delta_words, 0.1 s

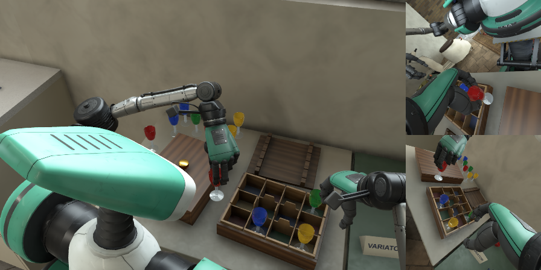R 269 640 459, 1 100 0, -20 0 98, 53, tips 15 13 124, 24 80 125, 7 81 125, -10 41 66, -21 39 59. L 11 693 621, -1 100 0, -27 0 96, 31, tips 15 -22 124, 24 -69 125, 6 -69 125, -10 -42 56, -22 -42 51. Base. Camera 880, -2 66 75, 100 4 0

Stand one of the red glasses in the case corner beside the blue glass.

R right 0 tipaway 0 close 1t500500500i500500500m500500500l500500500 L right 41 near 30 cw 7 tipright 1 close 15t501488497i499507498m500506498r500500500l500500500 B500500500
